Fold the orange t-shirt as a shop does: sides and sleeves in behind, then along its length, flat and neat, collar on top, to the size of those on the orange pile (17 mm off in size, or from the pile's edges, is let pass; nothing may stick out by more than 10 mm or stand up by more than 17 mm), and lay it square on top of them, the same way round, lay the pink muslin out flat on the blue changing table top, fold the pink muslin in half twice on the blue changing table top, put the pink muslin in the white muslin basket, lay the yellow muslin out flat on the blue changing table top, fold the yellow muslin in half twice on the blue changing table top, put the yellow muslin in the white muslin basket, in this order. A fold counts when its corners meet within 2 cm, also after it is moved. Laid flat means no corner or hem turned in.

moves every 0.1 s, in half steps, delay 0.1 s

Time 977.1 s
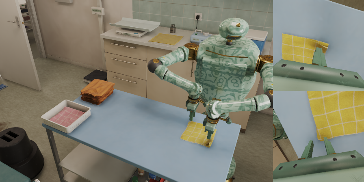C531 R586738558503600498452500412036e525662596 L600738509500600501452501412000e671669510

L482522494
L498524494
L510524492
L522518488
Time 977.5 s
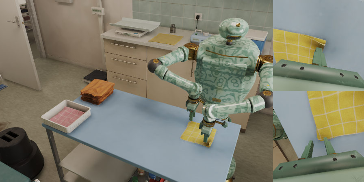C531 R586738558504600498452500412036e525662596 L597743507500600501452501412000e667672512

L528510486
L520504490
L508502496
hold
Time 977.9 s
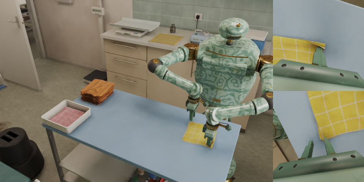C531 R586738558504600498452500412036e525662596 L601745505500600501452501412000e671673511

hold
hold
L500500502
L500502502
L500506500
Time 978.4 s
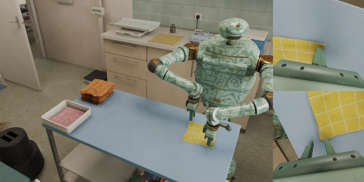C531 R586738558504600498452500412036e525662596 L601745505500600501452501412000e671673511

L500506500
L502506502
L502508502
hold
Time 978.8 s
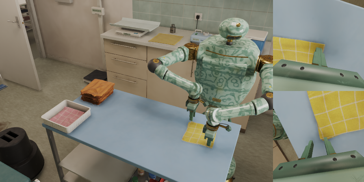C531 R586738559504600498452500412036e525662596 L601746505500600500452500412000e670673511

L500506500
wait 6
R498498498500500500497 L502496502
R496498494500500498492 L502484502
R494498492498498498500 L502474502
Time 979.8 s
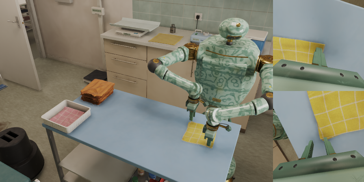C531 R586738558504600498452500412033e525662596 L601746505500600501452501412000e670673511

R492498492498498498495 L502468504
R492498492498498496500 L508466512500500502500
R492498488498498496493 L514468522
R492498488498498496500 L518478528500500502500
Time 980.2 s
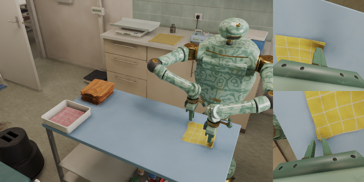C531 R584738556506600497453500412023e524662598 L601740506500600501452500412000e672670510

R492500488498500496494 L518488532
R492502486498500496500 L522496536
R490504484498498496497 L524500542
R490504484498498498500 L526504544
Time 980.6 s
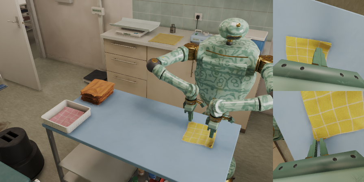C531 R582738553509600496454501411010e523662599 L605737513498600500452499412000e677669508

R492506486498498498495 L526506546
R494508488498498498500 L526506544
R496510492498498498500 L522508540
R498512496498500498500 L520510534
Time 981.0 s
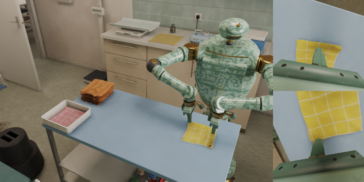C531 R581740550511599495456500410000e523663600 L611738522498600500452499412000e681670508

R498514498 L516512528
R500514498 L512518524
R500512500 L510526518
R500510500 L506526512
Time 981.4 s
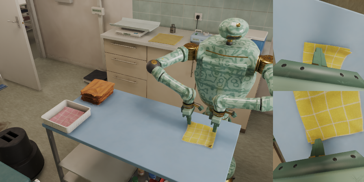C531 R580743549512599494456500410000e523665600 L614741528498600500452500412000e683673508

R500508500 L504522506
L502512502
hold
L500500500
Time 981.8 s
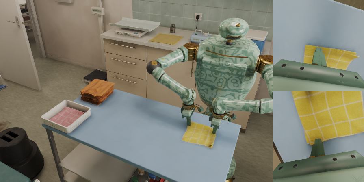C531 R580745549512599494456500410000e523666600 L615745530499600501452500412000e683675508

hold
R500500502
R500502502 L500502502
R502504502 L500504502
R502504500 L500504500
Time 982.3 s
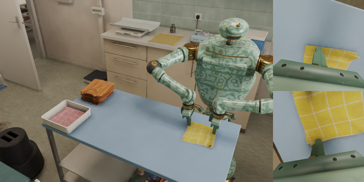C531 R580745549512599494456500410000e523667600 L615746530498600501452500412000e683676509

R502504500 L500504500
R500504500 L500506500
R500504500
R500504500
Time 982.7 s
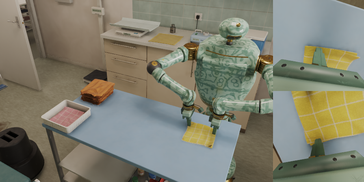C531 R580746549512599494456500410000e524667599 L615746530498600501452500412000e683676509

L500504500
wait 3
R502504500
R502504502 L502504502
R504504506
R504504508 L502504504
R506504510 L504506506
R506504512 L504504508
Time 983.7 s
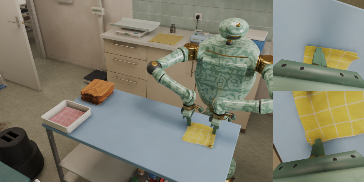C531 R581746550512599494456500410000e524667600 L615746530498600500452500412000e683676509

R508504514 L504504508
R508504516 L504506508
R506504514 L506506508
R504504512
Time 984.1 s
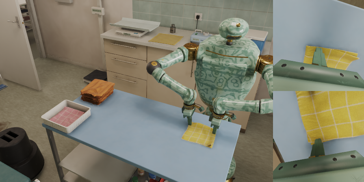C531 R582746552512599494456500410000e523667600 L615746531498600500453499412000e683676509

R504504510 L504504506
hold
R502506506 L504506504
hold
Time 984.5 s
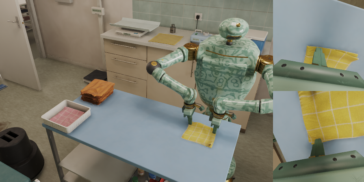C531 R583746553512599494456500410000e523668600 L616746531498600500453499412000e684676509

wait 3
R500500504 L504502504
R500496504 L504496504
R500490502 L502490502
R502482502500500500510 L500482502500500500510
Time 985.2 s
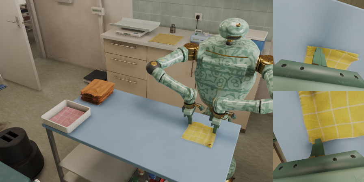C531 R583746554512599494456500410000e523667601 L616746532498600501452500412000e684676509

R502476504502500502500 L504476506
R504472508502500502524 L506470512502500498521
R508470514504502504500 L510472520
R510474518504504506512 L512476526502500498511
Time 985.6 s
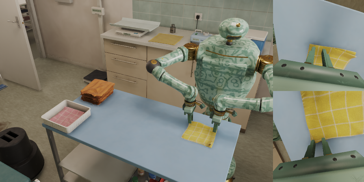C531 R583741555511599495456500410024e523665600 L617741533499600501452500412024e684674508

R512482520504504506500 L514482530500498500500
R512490520502504506500 L514490530
R510500518502502506500 L510498526500500500500
R508504514502502504500 L508504520
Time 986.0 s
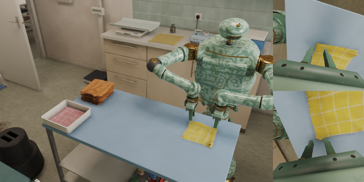C531 R585737558507600497453500412036e523662599 L619737539499600501453501412035e684672508

R504504508502500502500 L504504510
L502502504
hold
hold
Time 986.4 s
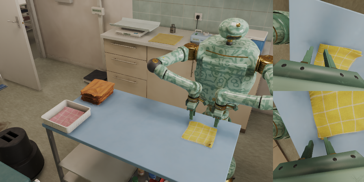C531 R586738560504600498453500412036e524662598 L620738541499600501453501412035e684673508

hold
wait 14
L494498490
R498498502502500502500 L488496476
R496500502 L482494466
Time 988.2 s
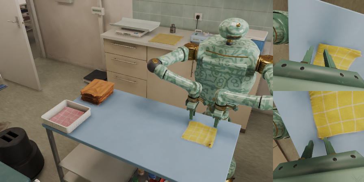C531 R586738560504600498453500412036e524662598 L619738540499600502453501412035e684673508

R496500502502500502500 L480494460
R496500502502500502500 L476496456
R496500502504500502500 L474498452498500502500
R496502502504500502500 L472498448
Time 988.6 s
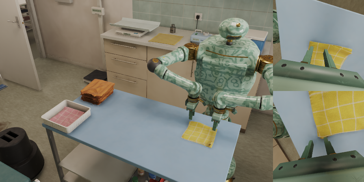C531 R585738561503600500453501412036e524661597 L615737531499600502453501412035e683672508

R496502500502500502500 L472500446
R496502500502500504500 L472500448
R494504502504500504500 L472502450
R496504500 L476504454
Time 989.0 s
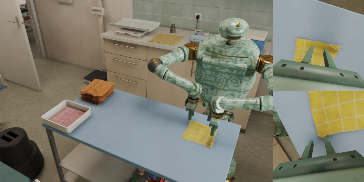C531 R584738561501600502453502412036e525661596 L609737519499600501453500412035e680671508

R496504500504500502500 L480506460
R496506502 L484510470
R498506502502500502500 L490516478
R498506500 L496518486
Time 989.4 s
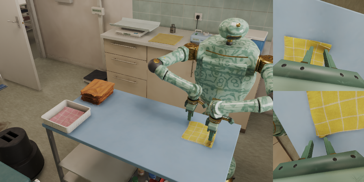C531 R583740561499600505453504412036e526661595 L604739512499600501453500412035e677671509

R498508498 L500514494
R498510500 L504510500
R498510500 L504510500
R498508500 L504510500
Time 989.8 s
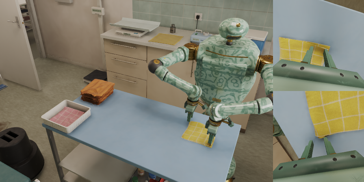C531 R583742560499600505453504412036e526662595 L605742510499600501453500412035e676673509

R500508500 L502508500
R500508500 L502506500
R500506500
hold
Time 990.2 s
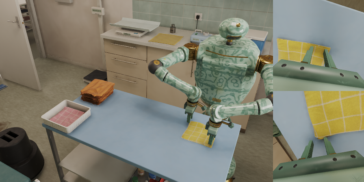C531 R582744560499600505453504412036e526663595 L605744510499600501453500412035e676674510

hold
hold
R500504500
R500508500500500502500
R500508500
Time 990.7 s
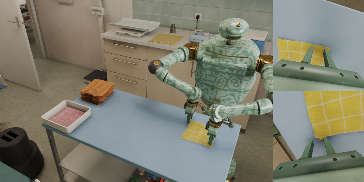C531 R582745560499600505453504412036e526664595 L605744510499600501453500412035e676674510

R500504502
R500502502
hold
hold
hold
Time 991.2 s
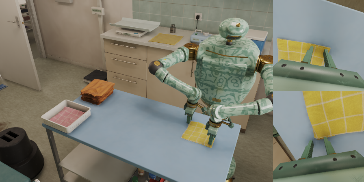C531 R582746560498600505453504412036e527664595 L605744510499600501453500412035e676674509

hold
hold
R500502500
hold
R500502502
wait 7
R502502504
R502502506
R504504506
R504502508
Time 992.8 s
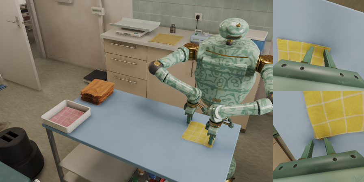C531 R582746560498600505453503412036e526665595 L605744510499600501453500412035e676674510

R504502508
R502502506
R502502506
hold
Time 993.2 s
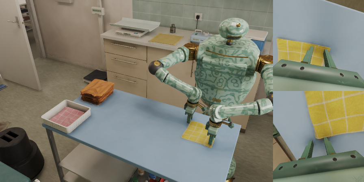C531 R583746561498600504453503412036e526665595 L605744510499600501453500412035e676674510

R502504504
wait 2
L500502500
L500504500500502500500
L502504498
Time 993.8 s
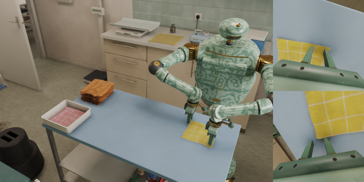C531 R583746561498600504452503412036e526665595 L605744510499600501453500412035e676674510

L502504496
L502502496
L502500496
L502500494
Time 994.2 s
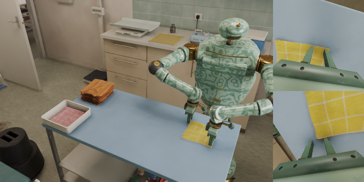C531 R583746561498600504452503412036e526665595 L605745509499600501452500412035e676674510

hold
L502498498
hold
hold
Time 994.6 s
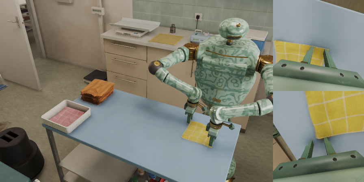C531 R583746561498600504452503412036e526665595 L606745508499600501452500412035e677674510

L500500500
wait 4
L500502500
L500504500
L502504502
L502504502
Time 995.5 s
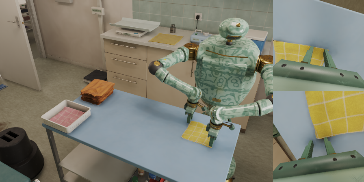C531 R583746561498600504452503412036e526665595 L606746508499600501452500412035e677675510

L500506500
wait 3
L502504500
hold
L502504498
L502504496
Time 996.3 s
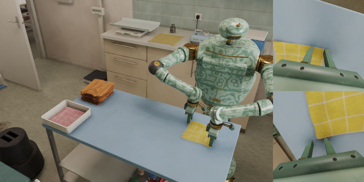C531 R583746561498600504452503412036e526665595 L606746508498600501452500412035e677675510

L502504494
L502504492
L504504492
L504504494
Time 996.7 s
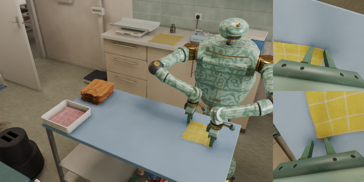C531 R583746561498600504452503412036e526665595 L606746507498600501452500412035e677675510

L502502496
hold
L502504498
hold
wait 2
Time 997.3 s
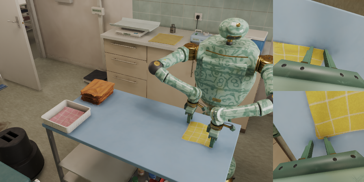C531 R583746561498600504452503412036e526665595 L606746506498600501452500412035e677675510

hold
L504504498
L506504498
L508504498
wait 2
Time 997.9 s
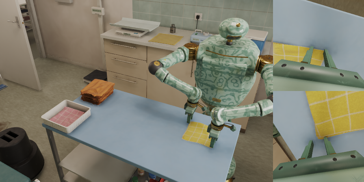C531 R583746561498600504452503412036e526665595 L607746506498600501452500412035e678675509

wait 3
R500498502500500500500
R500494504500500500497
R496488500
R492484492502500500490
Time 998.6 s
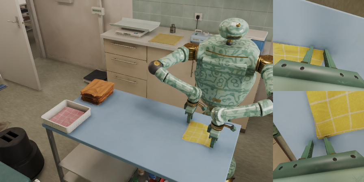C531 R583745562498600504453502412033e526664595 L607746506498600501452500412035e678675509

R480484470500500500500
R470486450498500502490
R464490438
R464492434498500502496
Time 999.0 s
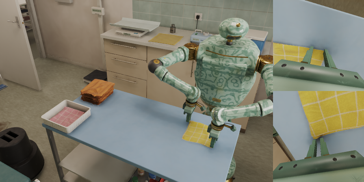C531 R579742556497600504452502412013e526662595 L607746506498600501452500412035e678675509

R464496434
R464500436
R466504434498500500500
R468506434498500500492
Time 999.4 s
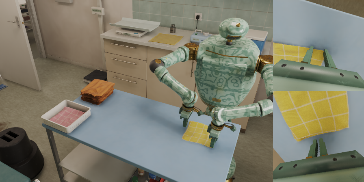C531 R571741542497600503452502412008e528661592 L607746506498600501452500412035e678675509

R472516436
R476522444
R486516466
R496506488
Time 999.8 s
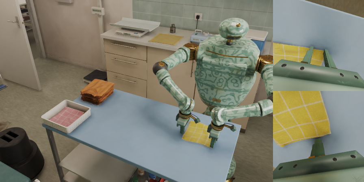C531 R565745528497600503452502412000e534664586 L607746506498600501452500412035e678675509

hold
hold
hold
R502500498498500502500
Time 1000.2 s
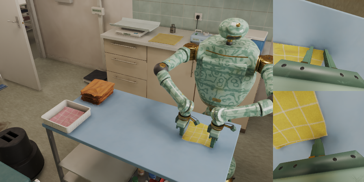C531 R564745527497600503452501412000e534664586 L607746506498600501452500412035e678675509

R502498496
R502498496
R500500498
hold
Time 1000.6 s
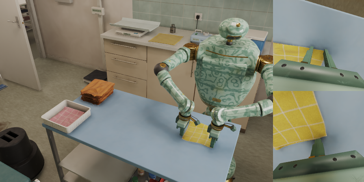C531 R565745526496600502452500412000e535664585 L607746506498600501452500412035e678675509

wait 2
R500500500
R500502500
R500504500
hold
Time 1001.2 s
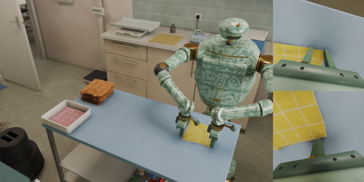C531 R565746526496600502452500412000e535664585 L607746506498600501452500412035e678675509

R500504502
hold
hold
hold
R500502500
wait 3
R500504500
R498504498
R498502496
R496502494
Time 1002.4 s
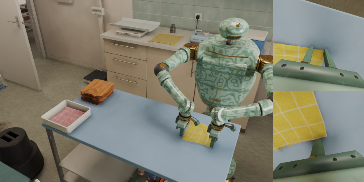C531 R564746526496600502452500412000e535664585 L607746506498600501452499412035e678675509

R496504492
R496502492
R496502494
R496504494
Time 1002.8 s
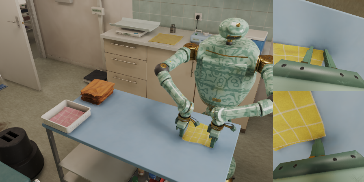C531 R564746525496600502453500412000e536664584 L607746506498600500452499412035e678675509

R498502494
hold
R498504498
hold
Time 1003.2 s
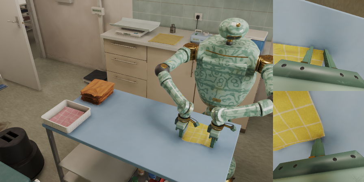C531 R563746524496600502452500412000e536665584 L607746506498600501452500412035e678675509

hold
R500502498
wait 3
R500498500
R500496502
R498494504
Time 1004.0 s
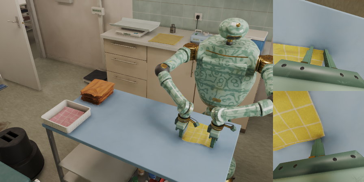C531 R563746524496600502452500412000e536664584 L607746506498600501452500412035e678675509

R498494506
R502496510
R504498514
R506500512
